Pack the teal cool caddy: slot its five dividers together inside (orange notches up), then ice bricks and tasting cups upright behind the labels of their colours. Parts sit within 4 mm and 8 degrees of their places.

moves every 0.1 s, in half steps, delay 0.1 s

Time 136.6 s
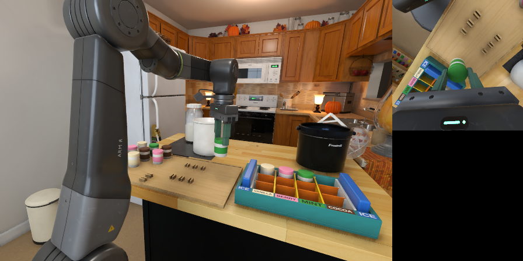C512 R524545407500600501464499593046e462472338

R601498462
R601498462
R601500462
R601500462
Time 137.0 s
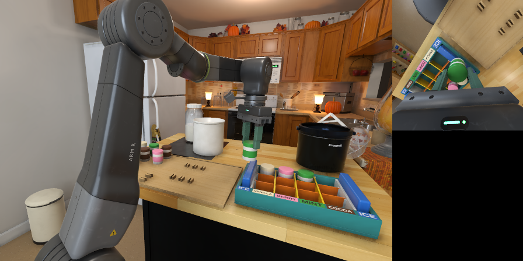C512 R550545398500600501464499593046e475475344

R599498461
R599500461
R599502461
R591508465
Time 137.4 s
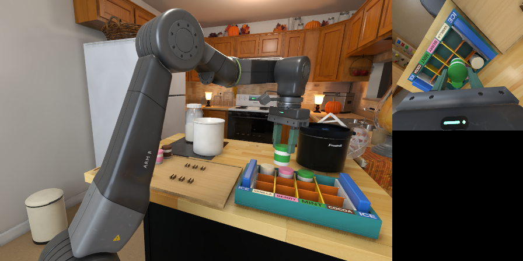C512 R573545389500600500464499593046e490481348

R578518469
R554522476
R528522487
R508516496
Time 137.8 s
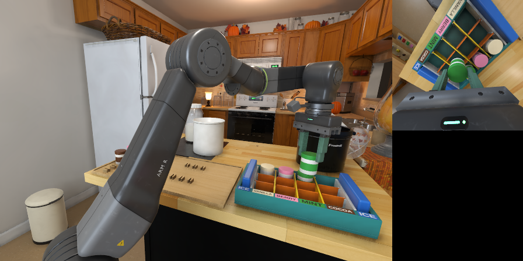C512 R585549384500600500464499593046e499486349

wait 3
R498498499
hold
R497498500
hold
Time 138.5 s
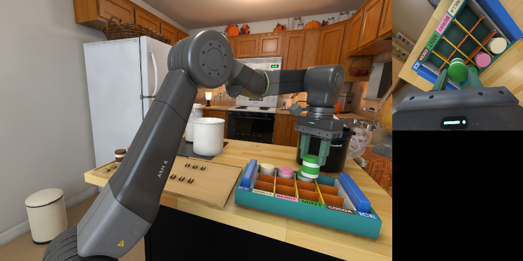C512 R586551384500600500464500593046e500486349

hold
hold
R498508499
R498522499
R498544499
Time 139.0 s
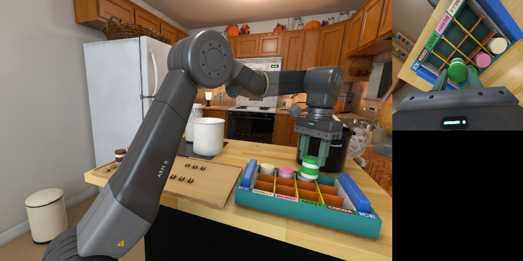C512 R586552384500600500464500593046e500486349

R497562500
R497560500
R498548499
R498534499
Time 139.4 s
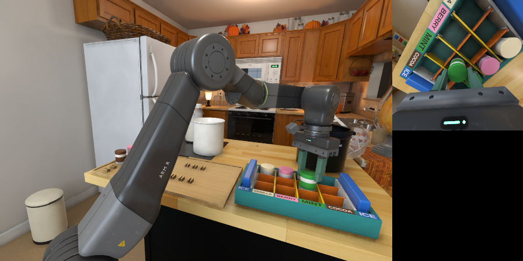C512 R586566384500600500464500593046e501488350

R498522499500500500511
R497510498
hold
hold
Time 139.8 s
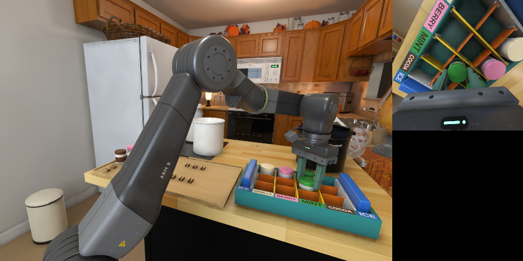C512 R586569384500600500464500593046e502488351

hold
hold
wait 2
R497486500
R497472500
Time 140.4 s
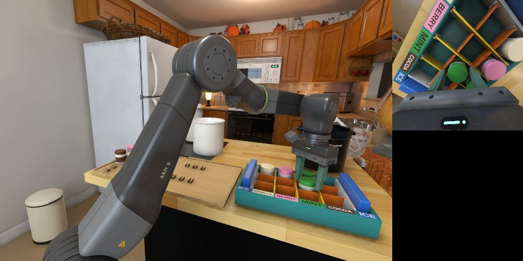C512 R586569384500600500464500593057e502488351

R490452503
R477438510
R446446526
R419468541
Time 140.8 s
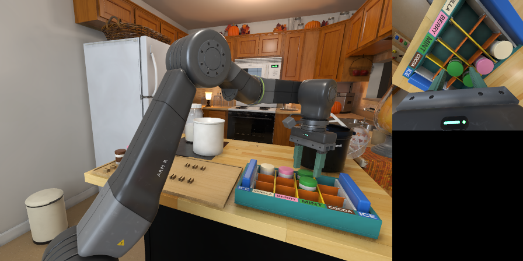C512 R582558386500600500464500593057e499486350

R406484548
R403492549
R402496547
R402498547
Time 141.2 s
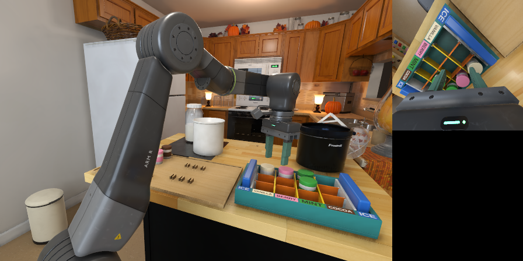C512 R561555397500600500464500593057e486480349

R403498549
R403498549
R403498549
R403498549
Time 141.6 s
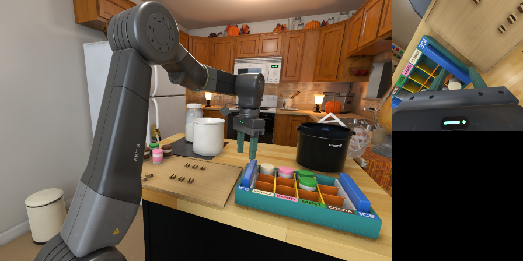C512 R537555410501600500464500593057e472475347

R402498547
R403498546
R405498547
R405498547
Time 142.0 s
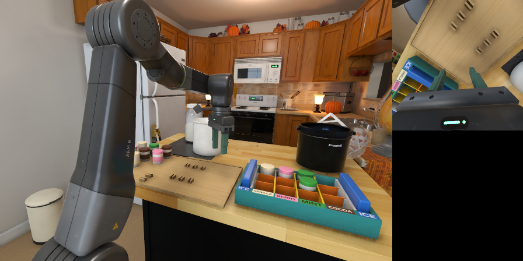C512 R516555421501600500464500593057e464474347

R405500547
R405498547
R403498549
R403498549
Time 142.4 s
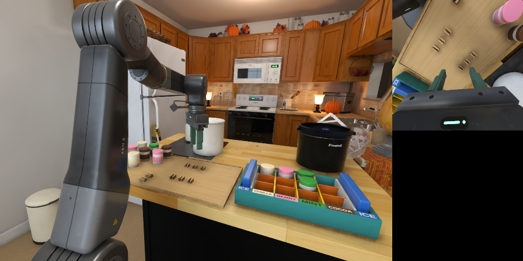C512 R494555432501600500464500593057e458474349

R405500547
R407500547
R405500547
R407504547
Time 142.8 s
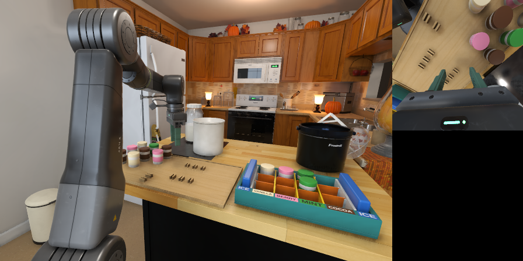C512 R473555443501600500464500593057e452476355

R418514540
R434520532
R460522519
R481520508
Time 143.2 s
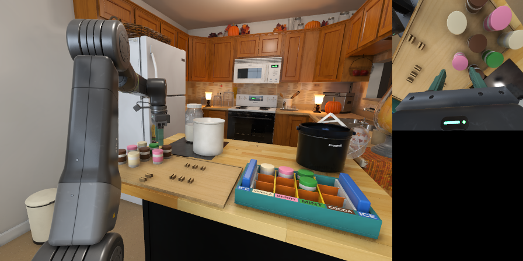C512 R459559450500600500464500593057e448478360

R494512501
hold
hold
hold
hold
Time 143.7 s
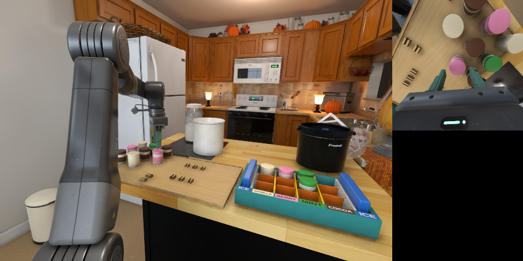C512 R457561451500600501464500593057e447478362

hold
R502500497
hold
R502498497
hold
R501498498
R501500498
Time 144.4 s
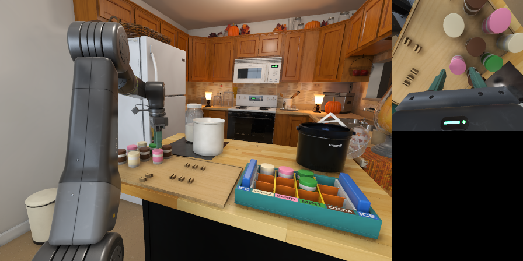C512 R458561451500600501464499593057e447478362

R500508500
R498516499
R498530499
R501538498
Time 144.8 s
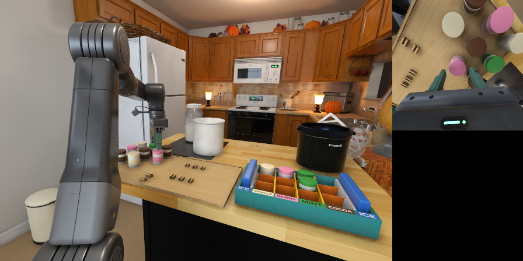C512 R458564451500600501464500593057e447479362

R501532498
R500520497
R500510497
hold
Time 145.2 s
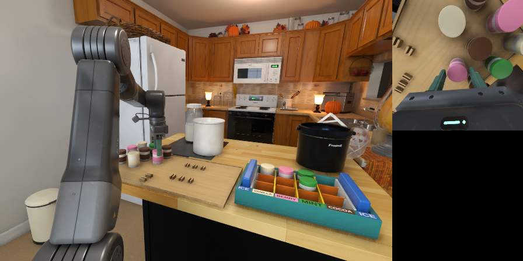C512 R458570451500600501464500593057e447480364

R501498498
R501498498500500500486
hold
R500498497
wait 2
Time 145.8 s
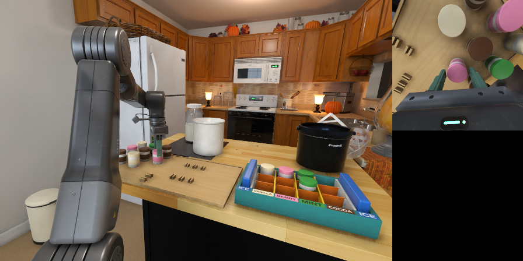C512 R458570451500600500464500593057e447480365

hold
hold
R501498498500500500497
R501498498500500500497
R501498498500500500497
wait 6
R500498497500500500497
R500498497500500500497
R500498497500500500497
R500498497500500500497
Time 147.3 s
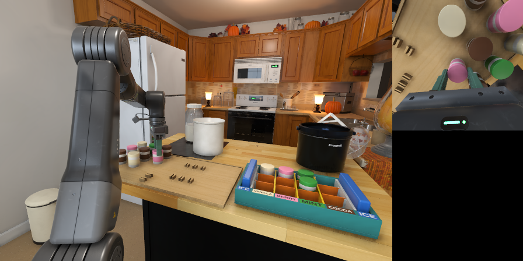C512 R458570451500600500464500593046e447480365

R500492500500500500497
R500482500500500500497
R500464497
R500438497
R504420495
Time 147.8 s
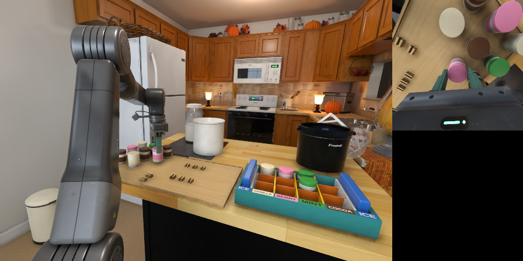C512 R458565451500600500464500593046e447479362

R512408491
R534418479
R567448464
R587474454500500500497
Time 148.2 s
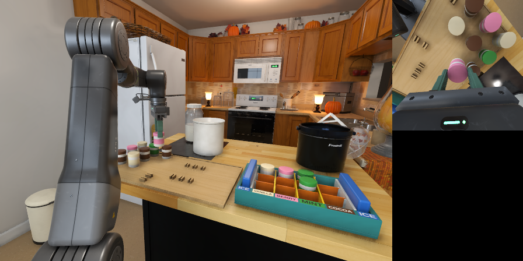C512 R461548449500600500464500593046e449477358

R594490449500500500497
R594496449
R594498449
R594498449
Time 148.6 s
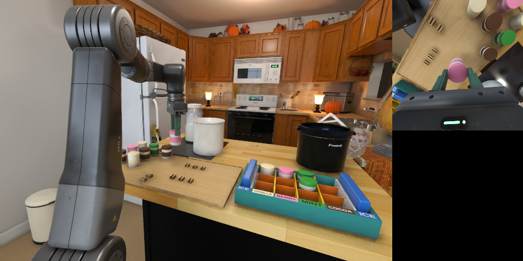C512 R484545437500600500464500593046e455474349

R594498449
R592498448
R593500446
R594500449
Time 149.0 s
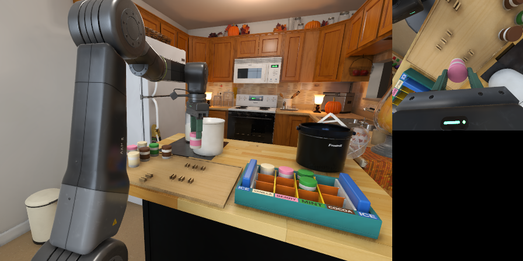C512 R505545426500600500464500593046e461473346

R594498449
R594498449
R594498449
R594498449
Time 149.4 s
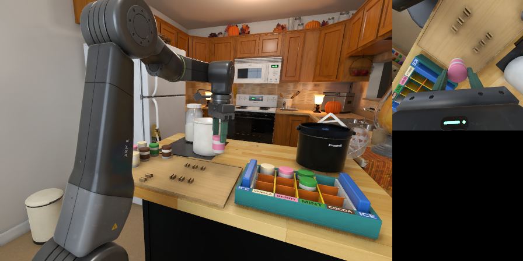C512 R526545415500600500464500593046e467474345

R594498449501500498500
R591498449
R591498449
R592500450
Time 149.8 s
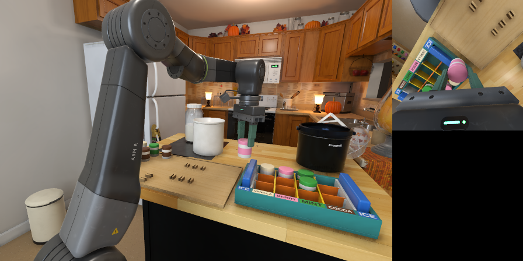C512 R547545404500600501464499593046e476476346

R594504449
R585510453
R571518459
R549522470
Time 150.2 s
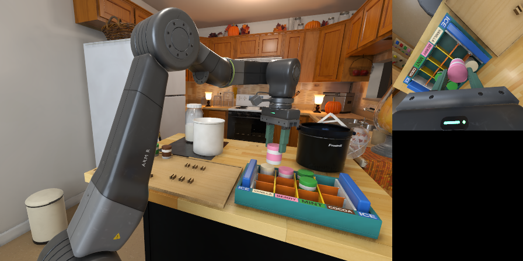C512 R567547393500600501464499593046e487480348

R525522484
R509516495
hold
hold
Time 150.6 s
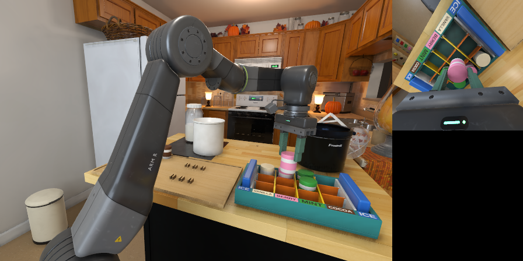C512 R572551390500600500464500593046e490481348

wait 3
R496498499
R494498501
hold
hold
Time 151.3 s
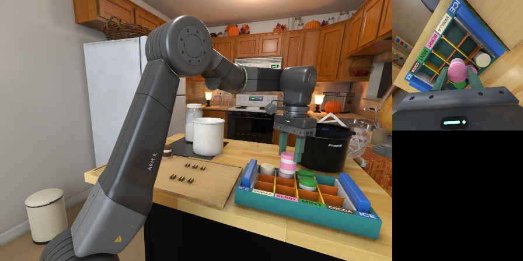C512 R572551391500600500464500593046e490481348

hold
R500510497
R500524497
R498544499500500500497
R498560499
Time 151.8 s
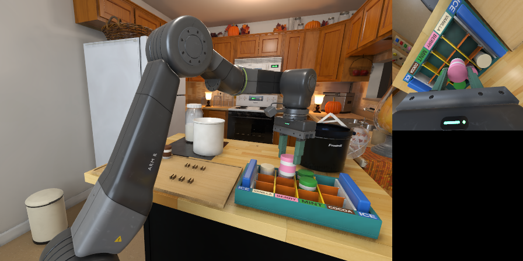C512 R572555390500600500464500593046e490482349

R498560499500500500497
R498548499
R498532499
R498520499500500500511
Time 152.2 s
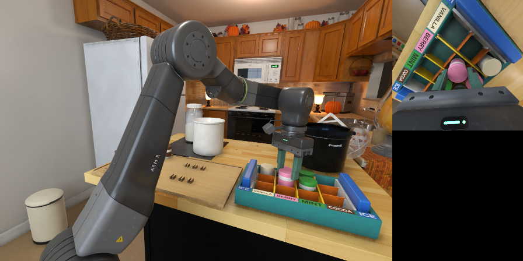C512 R572566391500600500464500593046e492483350

R498508499
hold
hold
hold
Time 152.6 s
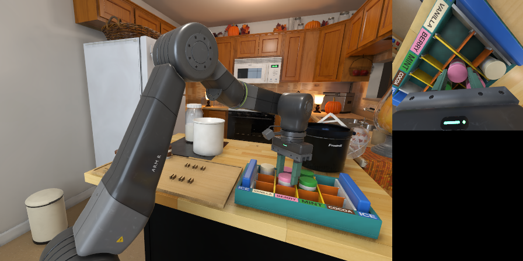C512 R572569390500600500464500593057e493483350

hold
R498500499
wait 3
R498486499
R497472500
R492452504
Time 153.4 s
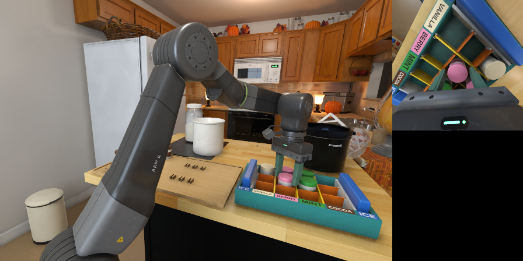C512 R572569390500600500464500593057e493483350

R480438512
R452446531
R425466550
R412484560
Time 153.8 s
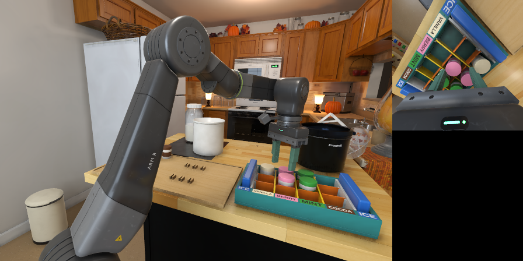C512 R565557396500600500464500593057e485480349

R411492562
R411498562
R412498560
R412498560
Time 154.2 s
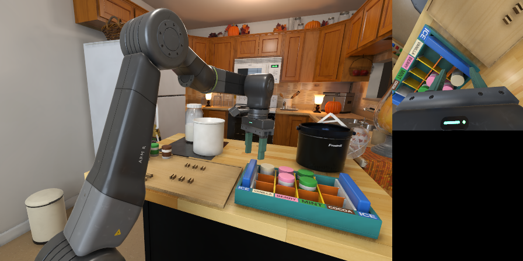C512 R545555410500600500464500593057e475477351

R412498560
R412498560
R412498560
R412498560
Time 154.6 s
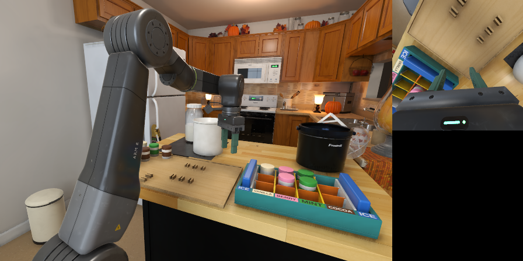C512 R525555424500600500464500593057e468477353

R412498560
R412498560
R413498562
R412498560
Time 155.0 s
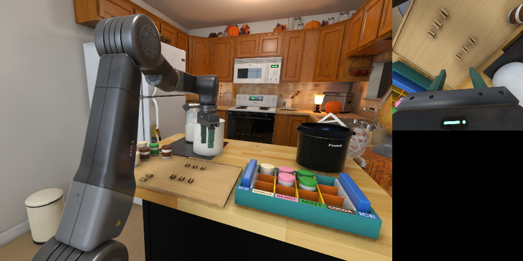C512 R506555438500600500464500593057e462478359

R412498560
R413498559
R415498560
R412500560
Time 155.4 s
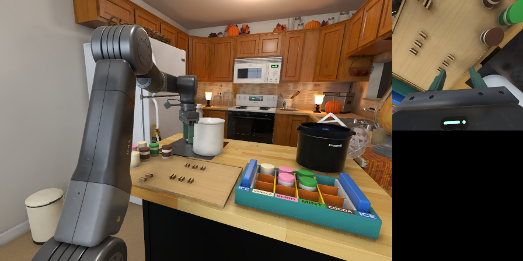C512 R486555452500600500464500593057e456481367

R413504559
R426512552
R441520540
R463524524
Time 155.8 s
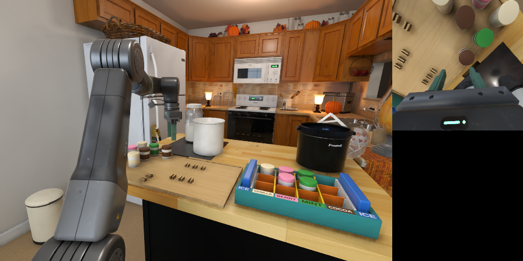C512 R469557465500600500464500593057e450486375

R483520509
R496512502
R498502499
hold
